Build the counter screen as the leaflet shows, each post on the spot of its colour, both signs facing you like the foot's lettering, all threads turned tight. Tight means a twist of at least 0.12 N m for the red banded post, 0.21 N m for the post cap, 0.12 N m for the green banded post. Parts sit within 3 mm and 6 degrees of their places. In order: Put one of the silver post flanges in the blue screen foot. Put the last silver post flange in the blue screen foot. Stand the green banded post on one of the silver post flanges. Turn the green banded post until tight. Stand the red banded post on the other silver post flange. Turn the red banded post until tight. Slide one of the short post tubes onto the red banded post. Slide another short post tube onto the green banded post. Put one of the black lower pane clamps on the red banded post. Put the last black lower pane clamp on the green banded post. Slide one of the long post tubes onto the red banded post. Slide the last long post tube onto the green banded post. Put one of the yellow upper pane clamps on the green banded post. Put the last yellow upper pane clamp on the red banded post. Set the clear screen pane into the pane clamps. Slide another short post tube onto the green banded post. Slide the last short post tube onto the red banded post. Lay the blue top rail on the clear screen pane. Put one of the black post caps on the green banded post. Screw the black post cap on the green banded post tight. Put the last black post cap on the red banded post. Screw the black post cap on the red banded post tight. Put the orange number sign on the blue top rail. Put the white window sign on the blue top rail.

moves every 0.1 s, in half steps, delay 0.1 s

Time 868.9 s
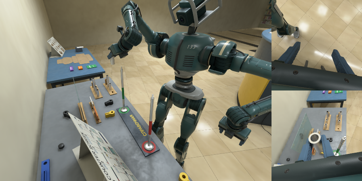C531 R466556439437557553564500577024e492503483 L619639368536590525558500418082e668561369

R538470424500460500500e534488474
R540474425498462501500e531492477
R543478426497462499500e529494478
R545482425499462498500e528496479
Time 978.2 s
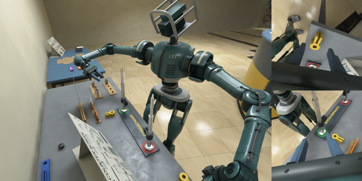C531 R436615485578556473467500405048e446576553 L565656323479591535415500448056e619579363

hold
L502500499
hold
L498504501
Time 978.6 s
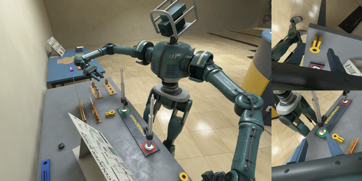C531 R436615485578556473467500405048e446576553 L564659323481591538411500454056e612583362

L489526514498500501500
L482550528498502501500
L484560532
L484558527
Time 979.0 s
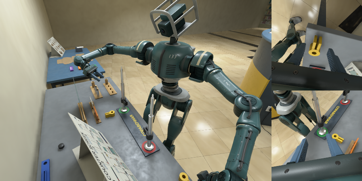C531 R436615485578556473467500405048e446576553 L562666326481591537411500455056e612585362

L489548520
L493534514
L496516506
hold
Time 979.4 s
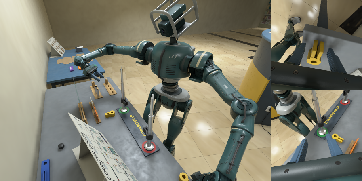C531 R436615485578556473467500405048e446576553 L560676330481591537411500455056e611590362

L500500500
L500500500500500500460e497492497
L500500500500500500460
L500500500500500500460
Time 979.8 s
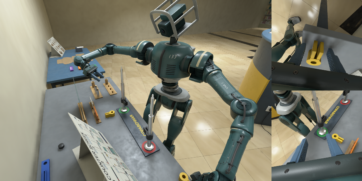C531 R436615485578556473467500405048e446576553 L560676330481591537411500454050e610590362

L500500500500500500460
L502500499500500500464
L500500500
hold
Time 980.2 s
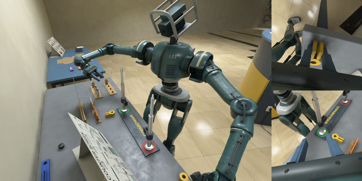C531 R436615485578556473467500405048e446576553 L560676330481591537411500455024e610589362

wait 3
L500476500
L500452500
L500438500
L494442501
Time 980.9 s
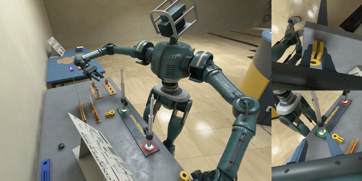C531 R436615485578556473467500405048e446576553 L560671330481591537411499455023e612587362

L460448503
R500500500 L422452507
L401452514e442482489
L402454516e439480491
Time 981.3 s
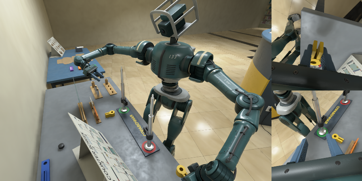C531 R436615485578556473467500405048e446576553 L551659331481591537411500454023e611583361

L406452521
L408452524
L405450528
L409450532
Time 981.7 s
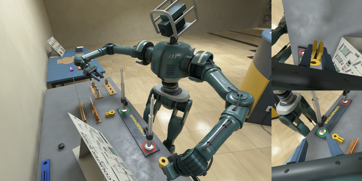C531 R436615485578556473467500405048e446576553 L531649335481591537411500454023e598579360

L411448536e443474504
L413448541
L416448547
L420448552
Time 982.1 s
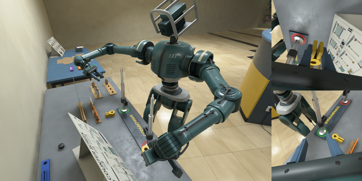C531 R436615485578556473467500405048e446576553 L512638343481591537411500454023e586574361

L424446556
L428446559e449470514
L432446564e455466516
L437446568e457468517
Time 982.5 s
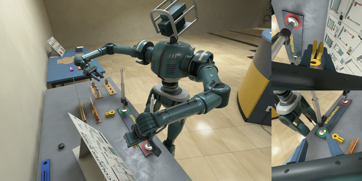C531 R436615485578556473467500405048e446576553 L495627355481591537411500455023e575569363

L441446573
L445448578
L449448580
L452448583e462468524
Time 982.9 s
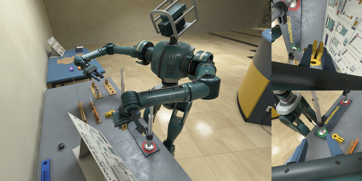C531 R436615485578556473467500405048e446576553 L482616371481591537411500454023e566563367

L458450587e465466525
L463450587e470468525
L466450590e468472526
L470452593e469466529
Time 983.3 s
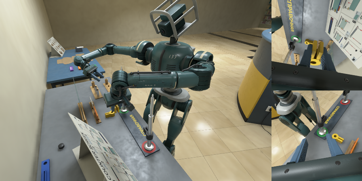C531 R436615485578556473467500405048e446576553 L473605389481591537411500454023e559556372

L475454595
L479454593
L482454596
L483454598
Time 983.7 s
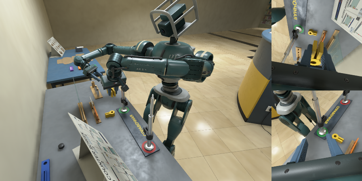C531 R436615485578556473467500405048e446576553 L468595409481591537411500454023e553550379

L486456599e471466542
L490458599e472462546
L493460600
L495460601500500500500
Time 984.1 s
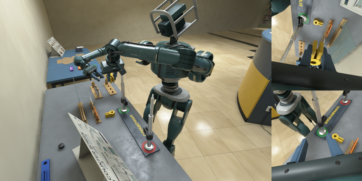C531 R436615485578556473467500405048e446576553 L465585430481591537411500455023e547543388

L497458600
L498462593
L500476559
L501492522
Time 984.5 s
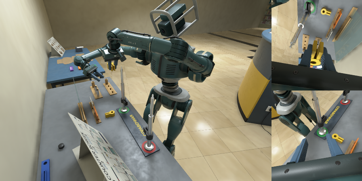C531 R436615485578556473467500405048e446576553 L464577451481591537411500455023e541537398

Le503494503
hold
hold
L524502509
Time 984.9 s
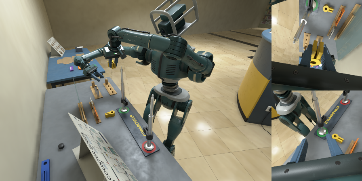C531 R436615485578556473467500405048e446576553 L464576454481591537411500455023e541536400

L549506517
L563506522
L559506524e531482477
L547508521e524486485
